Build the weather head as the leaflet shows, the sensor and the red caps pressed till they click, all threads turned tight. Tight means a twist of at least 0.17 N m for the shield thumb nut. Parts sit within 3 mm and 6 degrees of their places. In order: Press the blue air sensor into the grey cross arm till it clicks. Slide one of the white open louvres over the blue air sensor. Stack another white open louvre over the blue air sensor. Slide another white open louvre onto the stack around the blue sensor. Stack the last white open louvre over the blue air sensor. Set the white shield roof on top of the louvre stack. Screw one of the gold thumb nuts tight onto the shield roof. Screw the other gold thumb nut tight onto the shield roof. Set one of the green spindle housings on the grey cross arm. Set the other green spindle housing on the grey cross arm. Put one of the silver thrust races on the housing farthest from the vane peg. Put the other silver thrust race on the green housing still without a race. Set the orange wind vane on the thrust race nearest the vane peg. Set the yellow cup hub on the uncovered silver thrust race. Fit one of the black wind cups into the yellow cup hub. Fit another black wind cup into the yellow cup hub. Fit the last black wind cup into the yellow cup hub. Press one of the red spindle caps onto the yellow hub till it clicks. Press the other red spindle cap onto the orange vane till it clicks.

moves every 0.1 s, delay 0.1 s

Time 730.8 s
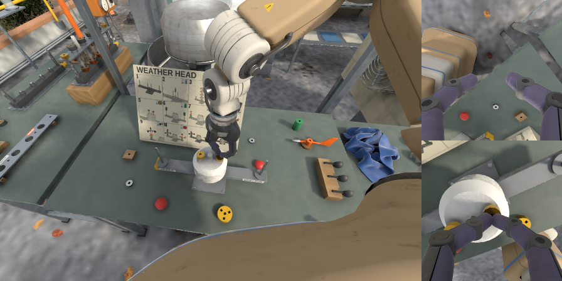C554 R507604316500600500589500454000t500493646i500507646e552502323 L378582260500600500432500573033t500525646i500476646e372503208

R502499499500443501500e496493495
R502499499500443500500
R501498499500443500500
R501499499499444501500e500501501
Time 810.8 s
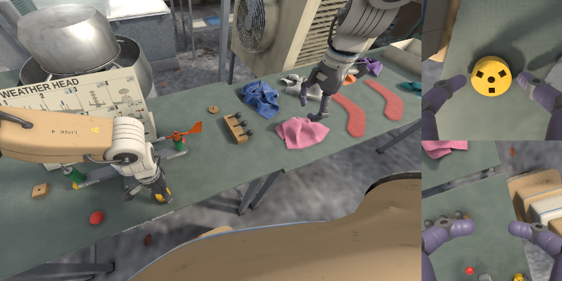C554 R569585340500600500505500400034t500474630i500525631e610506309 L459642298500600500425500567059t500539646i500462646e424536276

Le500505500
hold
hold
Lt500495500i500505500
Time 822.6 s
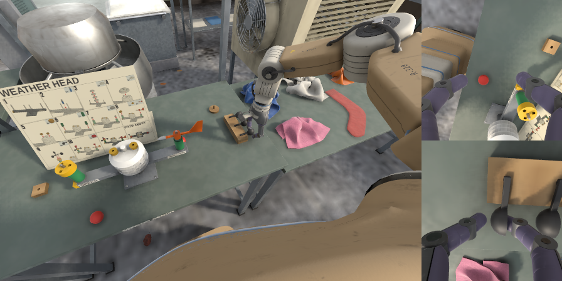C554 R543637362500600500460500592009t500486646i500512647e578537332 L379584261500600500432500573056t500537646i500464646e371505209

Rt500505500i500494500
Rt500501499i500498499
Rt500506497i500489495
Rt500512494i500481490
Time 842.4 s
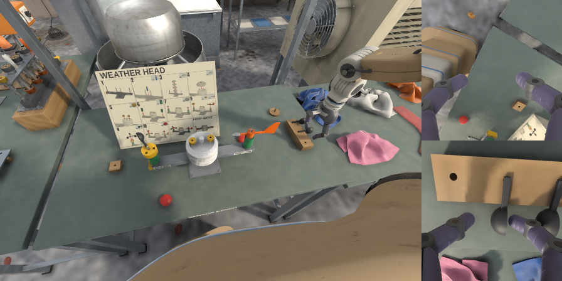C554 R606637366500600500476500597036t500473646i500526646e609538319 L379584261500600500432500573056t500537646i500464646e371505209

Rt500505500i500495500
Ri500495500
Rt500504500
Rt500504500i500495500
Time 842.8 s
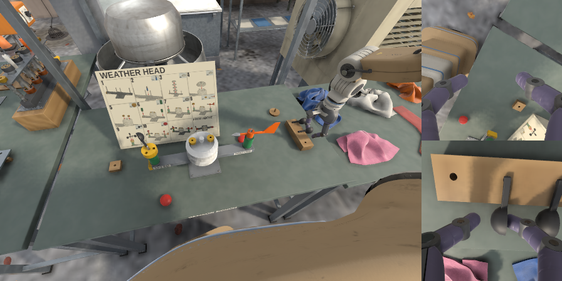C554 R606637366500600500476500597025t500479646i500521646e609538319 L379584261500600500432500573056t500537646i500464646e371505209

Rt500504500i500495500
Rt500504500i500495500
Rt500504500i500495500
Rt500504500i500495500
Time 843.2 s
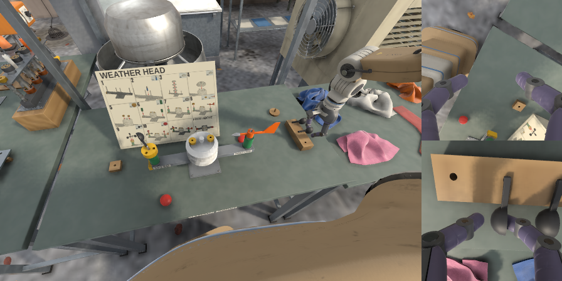C554 R606637366500600500476500597015t500483646i500515646e609538319 L379584261500600500432500573056t500537646i500464646e371505209

Rt500504500i500495500
Rt500504500i500495500
Rt500504500i500495500
Rt500504500i500495500
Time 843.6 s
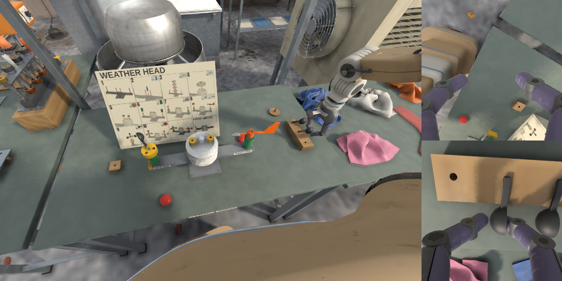C554 R606637366500600500476500597005t500488646i500510647e609538319 L379584261500600500432500573056t500537646i500464646e371505209

Rt500505500i500498500
Rt500505498i500492496
Rt500510495i500483491
Rt500515492i500476486
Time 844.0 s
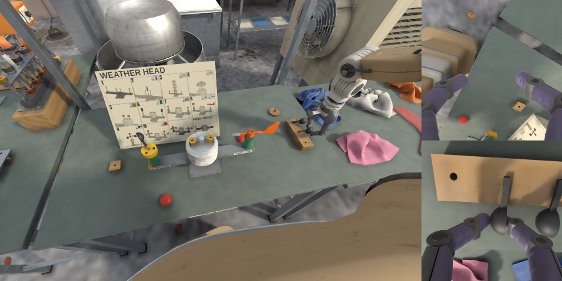C554 R606637366500600500476500597001t500491646i500509647e609538319 L379584261500600500432500573056t500537646i500464646e371505209

Ri500477487
Ri500477488
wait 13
R501498499500500503500
R501497499499500507500
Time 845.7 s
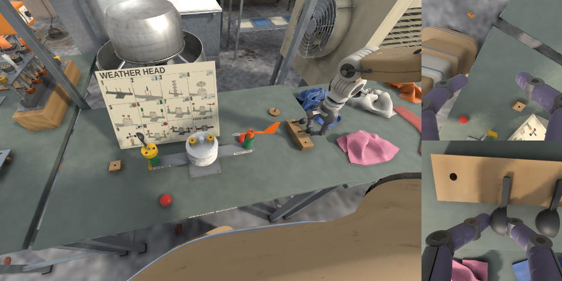C554 R606637366500600500476500597000t500491646i500507646e609538319 L379584261500600500432500573056t500537646i500464646e371505209

R501494499498500508500
R500491499
R498483498500498501500
R495472497501494500500
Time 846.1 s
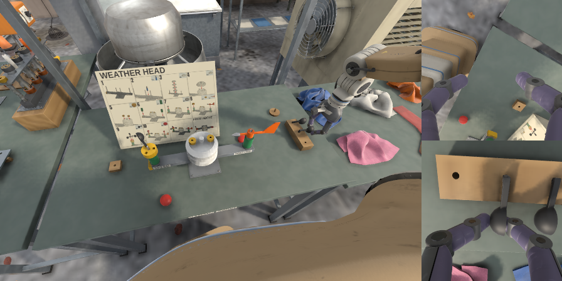C554 R606636366491600498477500597000t500491646i500507646e609538319 L379584261500600500432500573056t500537646i500464646e371505209

R489466494502486500500
R481468490503474500500
R475471488504466500500
R474473487504463500500
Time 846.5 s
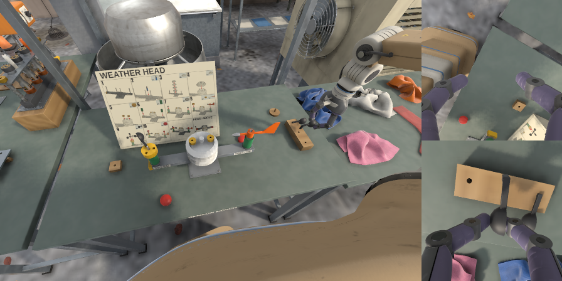C554 R602624364492600499456497590000t500491646i500507646e614532315 L379584261500600500432500573056t500537646i500464646e371505209

R474474487504463500500
R473473487504462500500
R473474488504462499500
R474475488503463499500
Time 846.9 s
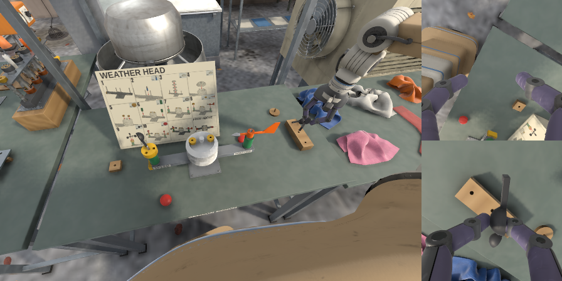C554 R590613359492600502415492552000t500491646i500507646e618528311 L379584261500600500432500573056t500537646i500464646e371505209

R473474487503463499500
R474474487503463499500
R474474487504463499500e493483503
R474475488504464499500e491478503
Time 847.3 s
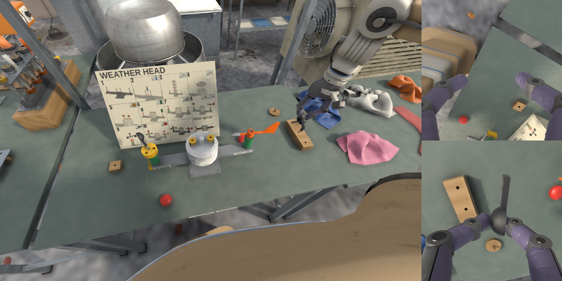C554 R579602354493600504400493498000t500491646i500507646e617524311 L379584261500600500432500573056t500537646i500464646e371505209

R474475487503463498500e488478505
R474476487502462498500t500515492e485476506
R474481488501463498500e483478507
R474488488500463498500e481483509
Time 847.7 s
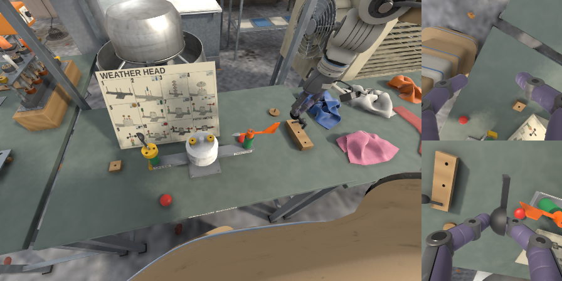C554 R568592349494600505416497445000t500491646i500507646e613515312 L379585261500600500432500573056t500537646i500464646e371505210

R474494488500463498500e480487510
R475496488500464498500
R475497488500463498500
R474497488500463499500
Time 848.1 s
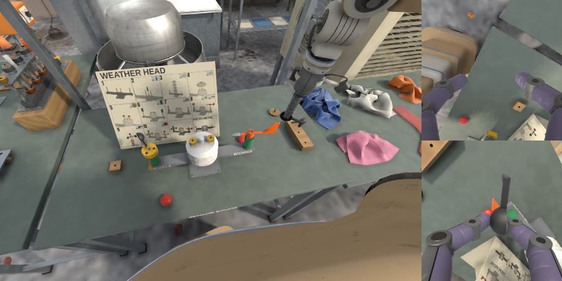C554 R557589344496600503457501410000t500491645i500507646e605508315 L379585261500600500432500573056t500537646i500464646e371505210

R476498488500465499500
R481498490500471499500
R486497493500478499500
R489498494500484500500
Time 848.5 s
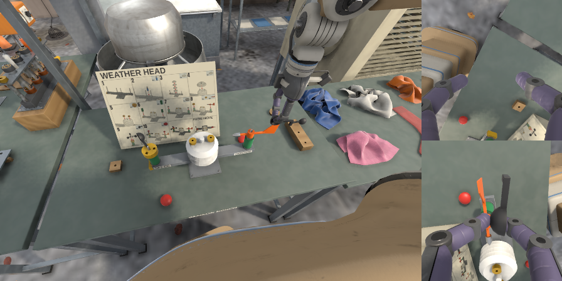C554 R547589339498600501507501400000t500491645i500507646e597505319 L379585261500600500432500573056t500537646i500464646e371505209

R494499496500490500500
hold
hold
hold
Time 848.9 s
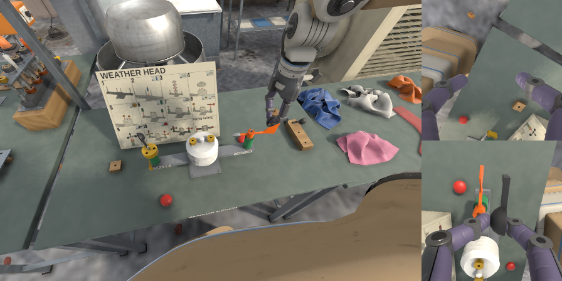C554 R544588338498600501523501403000t500491645i500507646e594504320 L379585261500600500432500573056t500537646i500464646e371505209

hold
hold
R501499499
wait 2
B503501500
B511505500
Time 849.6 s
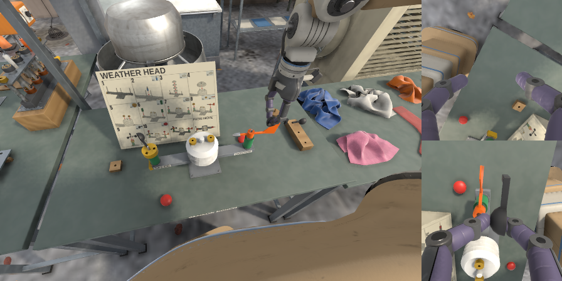C554 R544588338498600501523501403000t500491645i500507646e594504320 L379585261500600500432500573056t500537646i500464646e371505209

B521511499
B528515499
R497499501 B532517499
B530516499
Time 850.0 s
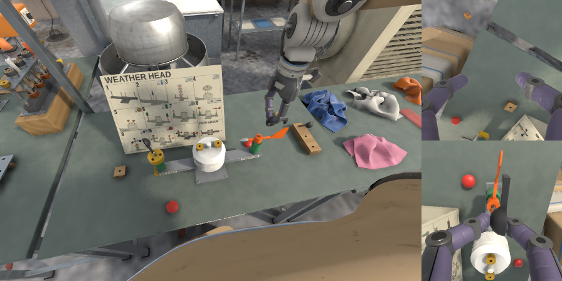C554 R544589338498600501523501403000t500491645i500507646e595504319 L378585262500600500432500573056t500537646i500464646e372505209

B524512499
B513507499
hold
hold
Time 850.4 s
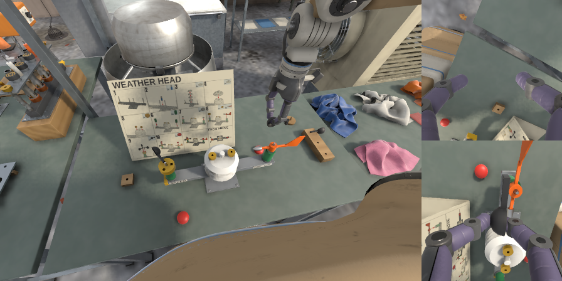C554 R545588337499600501523501403000t500491645i500507646e596504318 L379585261500600500432500573056t500537646i500464646e372505208

hold
hold
R497500501500498500500
R492500496500488500500
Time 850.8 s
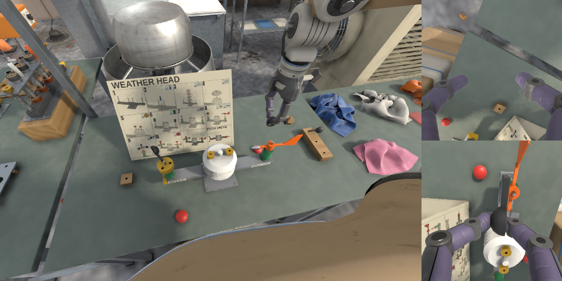C554 R544588338498600501523501403000t500491645i500507646e594504320 L379585262500600500432500573056t500537646i500464646e371505210

R485501491500477500500
R478502489501468499500
R474503488501462499500
R473503488500460500500
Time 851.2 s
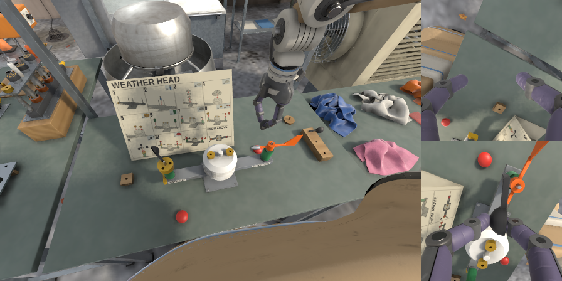C554 R537590334499600501557501418000t500491645i500507646e588503322 L379585261500600500432500573056t500537646i500464646e371505209

R473503488500460500500e471494505
R474503488500461500500e470493503
R475503488500461500500
R474503488499461500500
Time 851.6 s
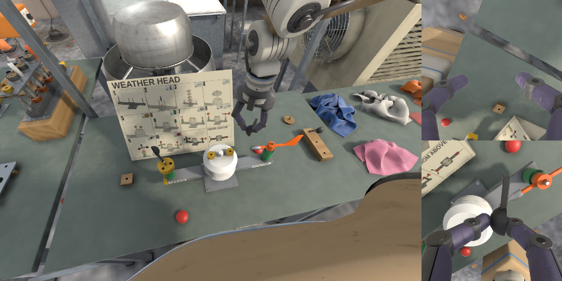C554 R525592329500600501593500464000t500491645i500507646e576500323 L379585261500600500432500573056t500537646i500464646e371505209

R474503489499461500500
R474503489499460500500
R474503489499461500500
R474503488499460500500 L502498499
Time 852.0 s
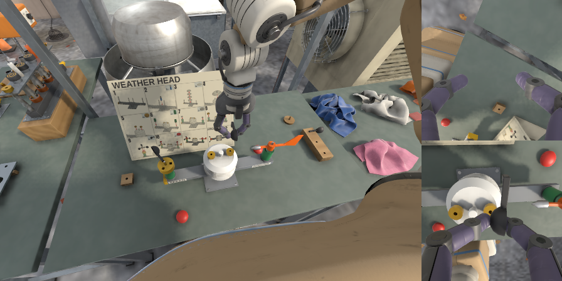C554 R513593324502600500598499522000t500491645i500507646e564500324 L379585261500600500432500573056t500537646i500464646e371505209

R475503488500461501500e470497494
R474503488499461501500e470497492
R475503489499461500500
R475503489499461500500
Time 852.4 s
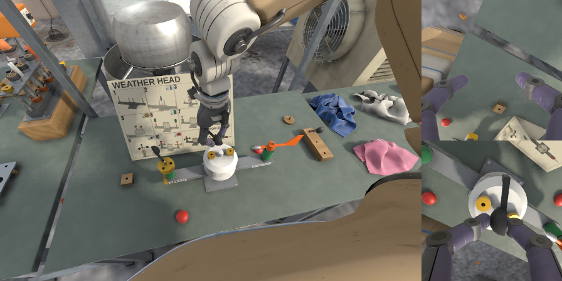C554 R502595319503600499569499572000t500491645i500507646e550498321 L379585261500600500432500573056t500537646i500464646e371505210

R474504488499460501500
R474505488498460501500
R475506489498461500500
R478506490499466500500
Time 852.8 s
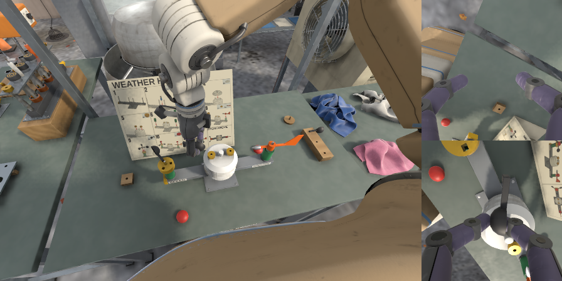C554 R490597314503600499516500599000t500491645i500507646e538499316 L379585261500600500432500573056t500537646i500464646e372505210

R482506492499472501500
R488509494499480501500
R494511496499488501500
R498507498500494501500
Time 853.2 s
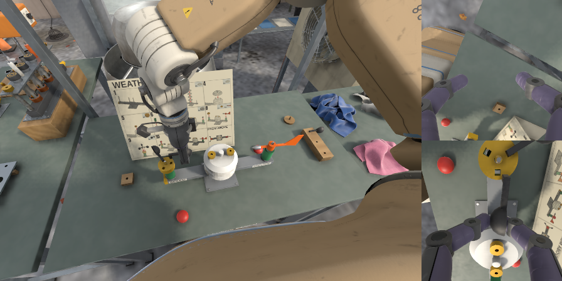C554 R483601311504600499480502598000t500491645i500507646e529501312 L379585261500600500432500573056t500537646i500464646e372505210

hold
hold
hold
R503501496500502500500
R504504494
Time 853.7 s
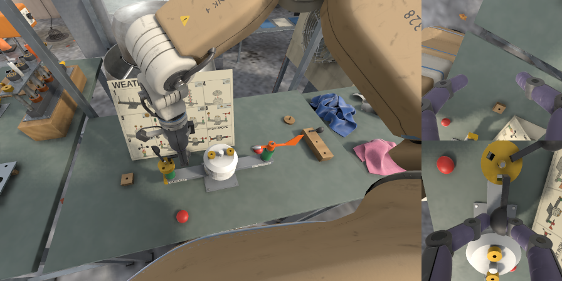C554 R482603311504600499476502597000t500491645i500507646e528502312 L379585261500600500432500573056t500537646i500464646e372505210

hold
R502500498
hold
hold
hold
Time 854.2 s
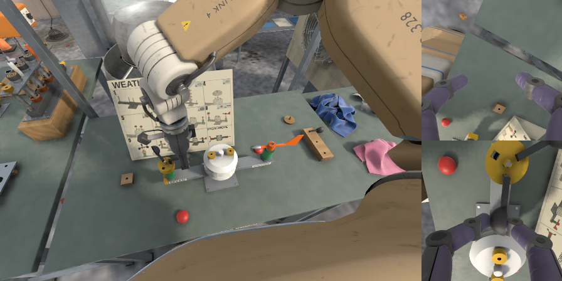C554 R483604309504600499478502598000t500491645i500507646e527503312 L379585261500600500432500573056t500537646i500464646e372505210

R502500499
R502502499
R502505500
R501508501500499500500
R501510501500497500500
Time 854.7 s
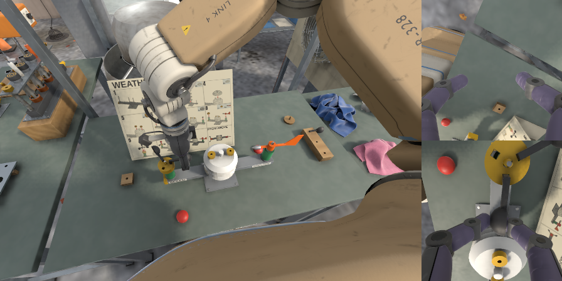C554 R483606310504600499478502597000t500491645i500507646e527504313 L379585261500600500432500573056t500537646i500464646e372505210

R502507500
hold
R502499499
hold
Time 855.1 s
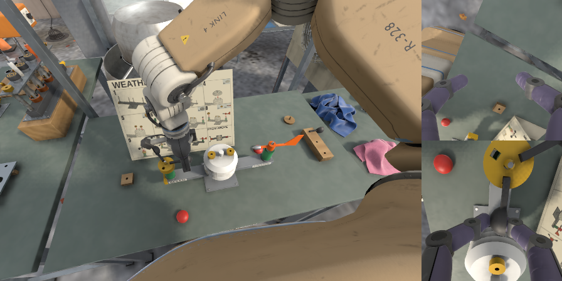C554 R483609310504600499475502597000t500491645i500507646e526506313 L379585261500600500432500573056t500537646i500464646e372505210

Rt500512494i500483492
Rt500504498i500494498
Rt500499500i500501500
Rt500497500i500503500
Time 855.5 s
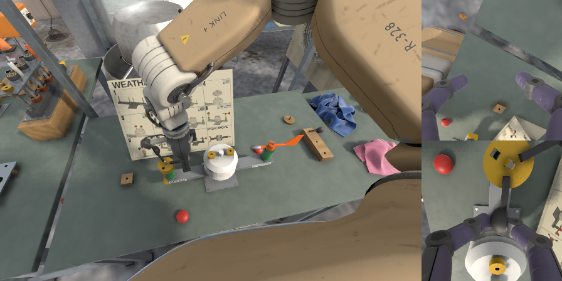C554 R483609310504600499475502597001t500491646i500508647e526506313 L379585261500600500432500573056t500537646i500464646e372505210

Rt500495500i500505500
Rt500482500i500518500
Rt500483500i500519500
Ri500514500
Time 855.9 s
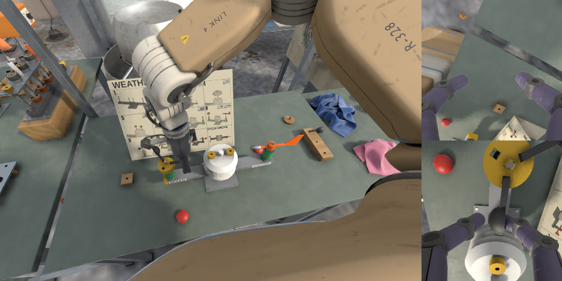C554 R483609310504600499475502597022t500479646i500518647e526506313 L379585261500600500432500573056t500537646i500464646e372505210

Rt500496500
hold
R501496499
R502485500500501500500
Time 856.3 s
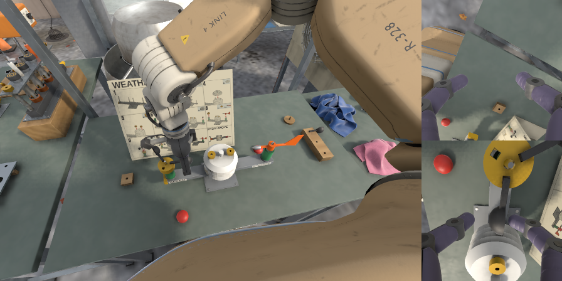C554 R483609310504600499475502597039t500472646i500528647e526506313 L379585261500600500432500573056t500537646i500464646e372505210

R504473501500504500500
R512470504501516500500
R521473508501529500500
R525483510501536500500
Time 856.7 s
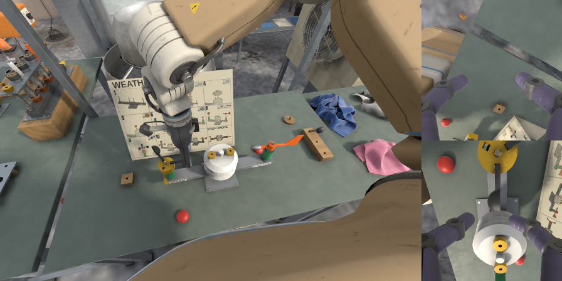C554 R486599312504600499491501600039t500472646i500528647e531500313 L379585261500600500432500573056t500537646i500464646e372505210

R527492511501539500500e525497511
R526497511501538500500
R525497511502538500500
R526497511502538500500
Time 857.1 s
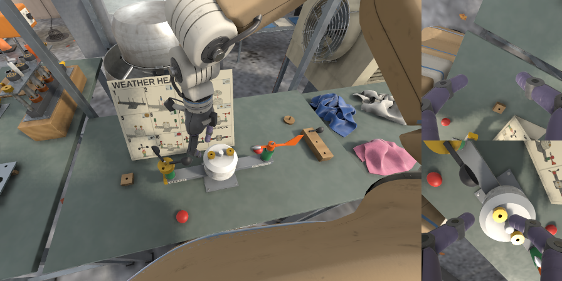C554 R496595317502600499547500588039t500472646i500528647e542498318 L379585261500600500432500573056t500537646i500464646e371505210

R526497510501538500500
R527497511501539500500
R527497511501539500500
R526497511500538500500
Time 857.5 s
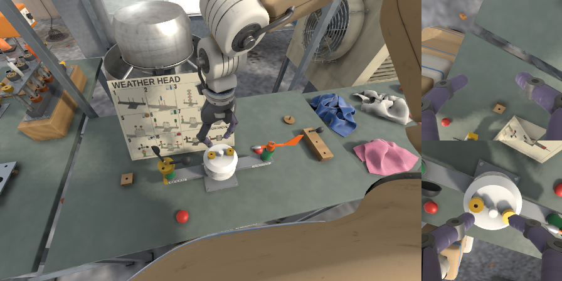C554 R507594322501600500587499549039t500472646i500528647e554500323 L379585261500600500432500573056t500537646i500464646e371505209

R526496511500538500500e524502503
R526496511501539500500e523501501
R526496511501539500500e523502501
R526497511500538500500
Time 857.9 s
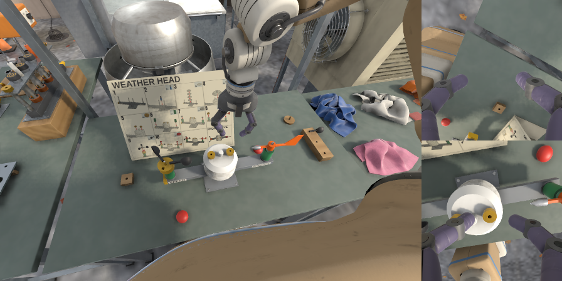C554 R517593328500600500600500493039t500472646i500528647e566500324 L379585261500600500432500573056t500537646i500464646e371505209

R526497511500538500500
R527497511500539500500
R526496511500538500500
R526497511500538500500
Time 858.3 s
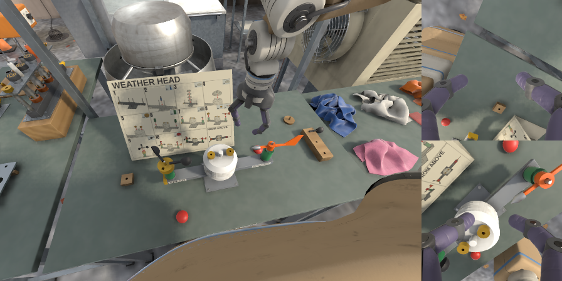C554 R528593333499600500580501440039t500472646i500528647e577503325 L379585261500600500432500573056t500537646i500464646e371505209

R525497511500537500500
R522497509500533500500e517503496
R518497507500527500500e512500496
R513497505500520500500
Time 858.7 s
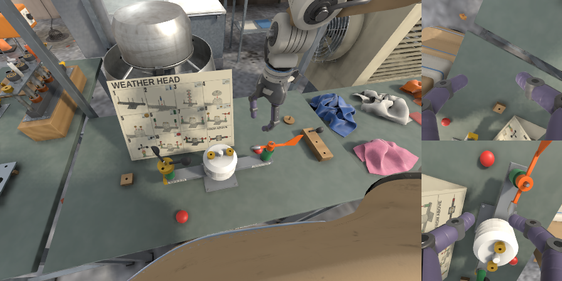C554 R537592338498600500540501408039t500472646i500528647e587505323 L379585261500600500432500573056t500537646i500464646e371505209

R509498504500514500500
R505499502500507500500
R503499500
hold
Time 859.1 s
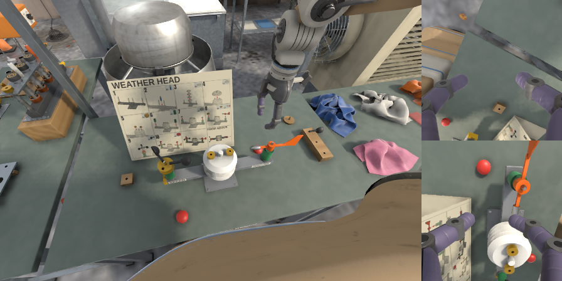C554 R540591340498600500523500403039t500472646i500528647e590506322 L379585261500600500432500573056t500537646i500464646e371505209

hold
B500499500
B496493500
B489481501
B482470501
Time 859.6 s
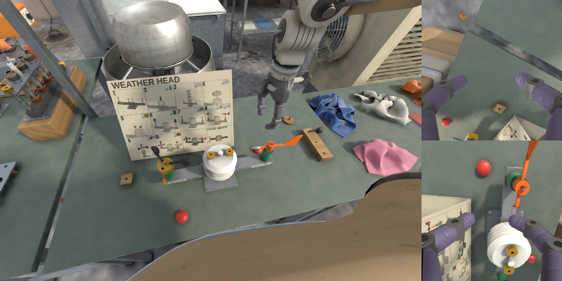C554 R541591340498600500524500403039t500472646i500528647e592506322 L379585261500600500432500573056t500537646i500464646e372505209

B480466501
B481468501
B485475500
B493488500
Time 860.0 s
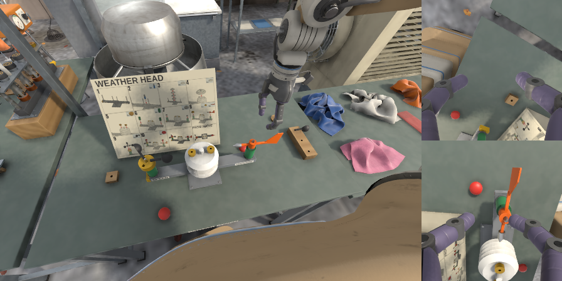C554 R541592340497600500524501403039t500472646i500528647e590506322 L379584261500600500432500573056t500537646i500464646e370505210

hold
hold
hold
hold
